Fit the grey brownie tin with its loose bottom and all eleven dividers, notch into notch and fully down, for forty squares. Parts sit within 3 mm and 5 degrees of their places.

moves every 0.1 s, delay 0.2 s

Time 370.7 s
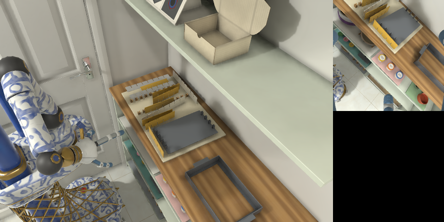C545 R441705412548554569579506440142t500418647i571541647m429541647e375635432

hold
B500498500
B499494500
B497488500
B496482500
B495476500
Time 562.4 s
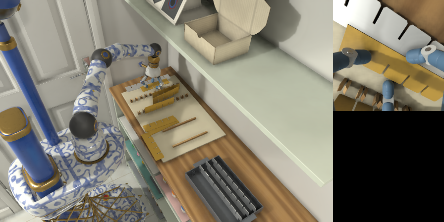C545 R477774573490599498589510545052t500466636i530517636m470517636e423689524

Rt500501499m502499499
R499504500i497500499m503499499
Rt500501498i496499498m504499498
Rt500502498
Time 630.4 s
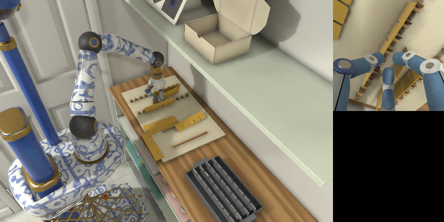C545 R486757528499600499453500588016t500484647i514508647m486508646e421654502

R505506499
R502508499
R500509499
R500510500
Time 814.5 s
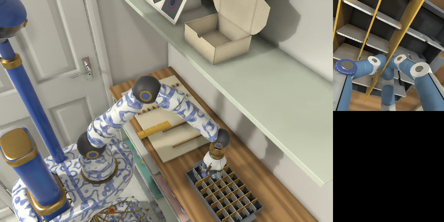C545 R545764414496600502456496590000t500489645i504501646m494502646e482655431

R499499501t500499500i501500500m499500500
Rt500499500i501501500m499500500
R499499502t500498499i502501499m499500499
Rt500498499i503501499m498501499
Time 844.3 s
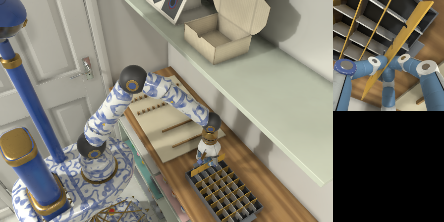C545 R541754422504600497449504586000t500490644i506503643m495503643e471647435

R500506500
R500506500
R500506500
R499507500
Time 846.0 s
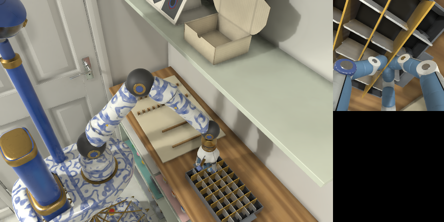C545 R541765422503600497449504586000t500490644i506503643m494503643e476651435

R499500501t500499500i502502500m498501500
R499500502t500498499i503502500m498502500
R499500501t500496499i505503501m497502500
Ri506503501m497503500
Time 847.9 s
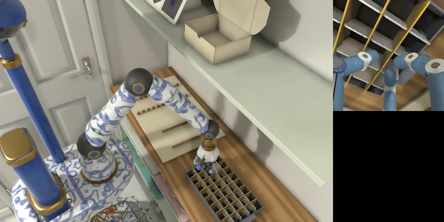C545 R541764422503600497449504586022t500475646i512510642m487511643e476650435

R498497503i543514508m463512507
R498489503500500499500i544515507m461512506
R497477503500500496500i546514506m459512506
R494472500501500493500t500498500i539513501m477507501
R490467498501500488500i492497498m514496498
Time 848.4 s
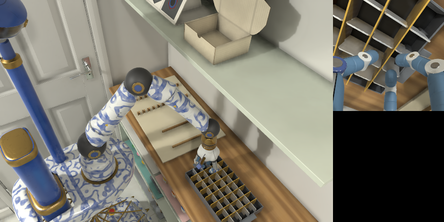C545 R541761423504600497449505586037t500475646i521513647m474515648e474649435

R484465499501500485500i473491497m524492497
R477468499501500482500i471490497m522492497
R473473498502500482500i482494497
R473479498502499485500m505498499
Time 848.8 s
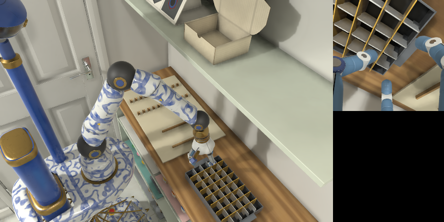C545 R537749423519598498450512586059t500474646i542520649m464518649e459640432

R475484499501499488500
R480489500501500491500
R484492501501500493500i499500500m501500500
R491495500
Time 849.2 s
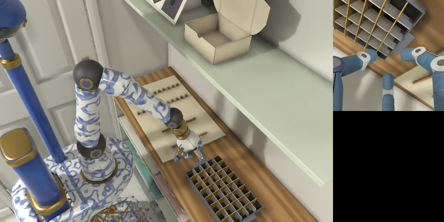C545 R527739422541591501453521586039t500473646i524514646m475514647e437632422

R497498500500500499500
hold
hold
R500500500
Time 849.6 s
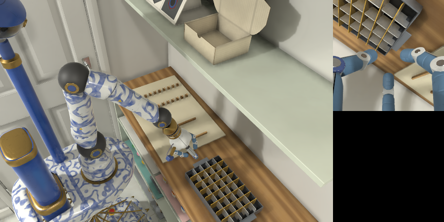C545 R523737422547588501454523586038t500473646i524514646m476514647e429632418

hold
hold
hold
hold
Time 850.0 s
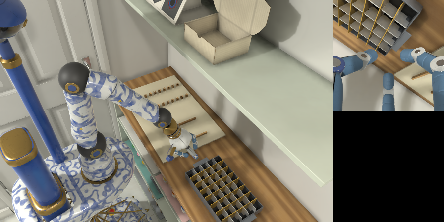C545 R523737422547588501454523586038t500473646i524514646m476514647e429632418

hold
hold
hold
hold
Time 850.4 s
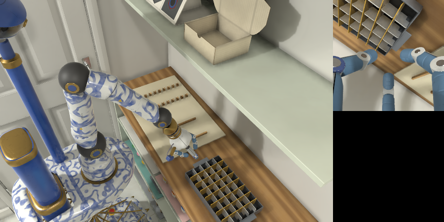C545 R523737422547588501454523586038t500473646i524514646m476514647e429632418

done
